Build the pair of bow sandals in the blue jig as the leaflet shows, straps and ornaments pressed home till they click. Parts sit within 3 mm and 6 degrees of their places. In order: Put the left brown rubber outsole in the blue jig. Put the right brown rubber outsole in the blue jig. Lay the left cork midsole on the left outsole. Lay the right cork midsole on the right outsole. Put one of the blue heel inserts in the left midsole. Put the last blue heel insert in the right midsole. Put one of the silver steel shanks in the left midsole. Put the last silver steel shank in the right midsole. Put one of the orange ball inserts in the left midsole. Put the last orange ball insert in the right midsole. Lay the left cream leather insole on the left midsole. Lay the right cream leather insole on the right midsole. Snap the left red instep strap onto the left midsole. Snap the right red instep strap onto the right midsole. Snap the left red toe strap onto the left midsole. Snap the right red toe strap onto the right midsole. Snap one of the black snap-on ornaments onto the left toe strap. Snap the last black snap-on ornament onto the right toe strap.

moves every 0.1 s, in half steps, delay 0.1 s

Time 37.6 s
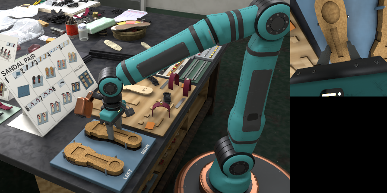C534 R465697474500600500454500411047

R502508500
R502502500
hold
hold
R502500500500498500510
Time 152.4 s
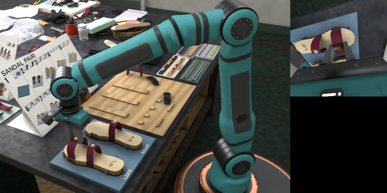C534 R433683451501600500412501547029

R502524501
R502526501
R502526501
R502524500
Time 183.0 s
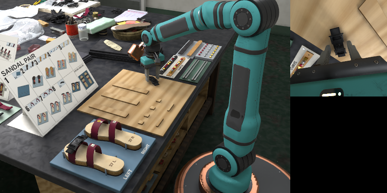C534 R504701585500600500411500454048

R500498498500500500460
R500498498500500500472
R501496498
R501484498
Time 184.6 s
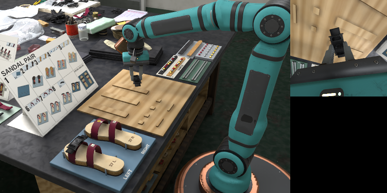C534 R482678543500600501400501491027

R436482378498532500500
R436486378498532500500
R436488376499532502500
R436492376499532502500
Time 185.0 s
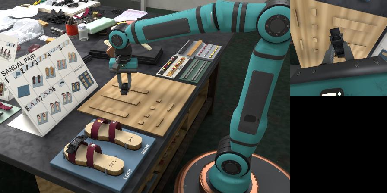C534 R470675521500600501401500511027

R436494376498532500500
R434500376498534500500
R434504378498532500500
R441510389498530500500
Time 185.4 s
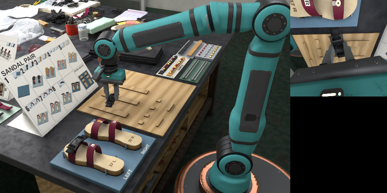C534 R458675499500600501405500531027

R450514401496526501500
R462518425498520500500
R472520447498514500500
R482520469498508500500
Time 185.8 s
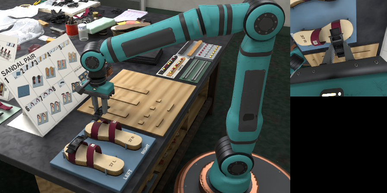C534 R450678484501600501410500544027

R492516484
R499510494
hold
hold
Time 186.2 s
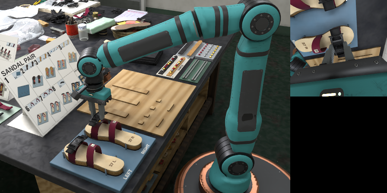C534 R449681482500600500411500545027

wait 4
R503496503
hold
hold
hold
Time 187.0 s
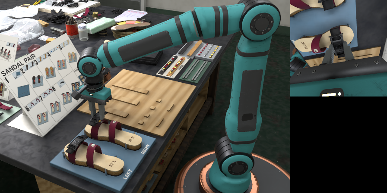C534 R449681482500600500411500545027

R504504499500500502500
R506510499
R506510499
R502508500500500502500
R502506500
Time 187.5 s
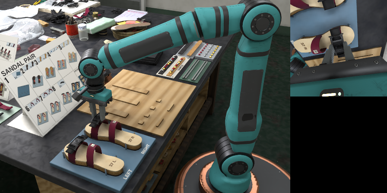C534 R449682482500600500411499545027

R502508500
R502510500
R502512501
R502514501
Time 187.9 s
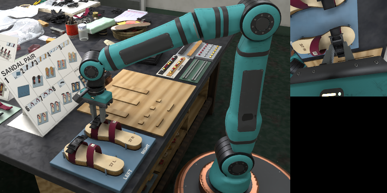C534 R449684482499600500411499545027

R502516501
R502524501
R502532501
hold
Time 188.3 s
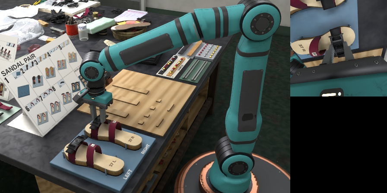C534 R449685482498600500411498545027

R502528500
R502512500
R502500500
R504492499
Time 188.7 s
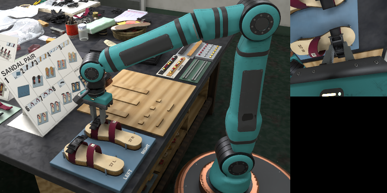C534 R449686482499600500411499545027

R504486501
R504484501
hold
hold
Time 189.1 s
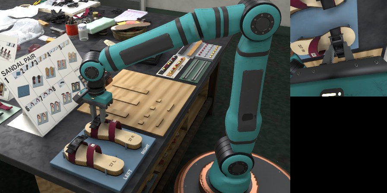C534 R449684482498600501411498546027

hold
R502502500
R500508500500500498510
R500510500500500498508
hold
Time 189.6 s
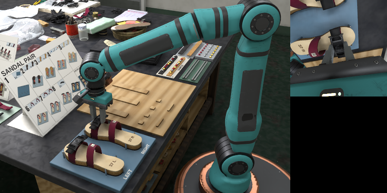C534 R449686482499600501411499546035

hold
R502494500
R502480500
R502462500500500500540
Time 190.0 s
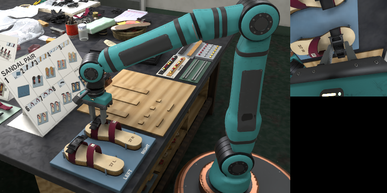C534 R449685482499600500411499546035

R502442501500500500540
R502428501500500500540
R504414501500500500539
R504402499
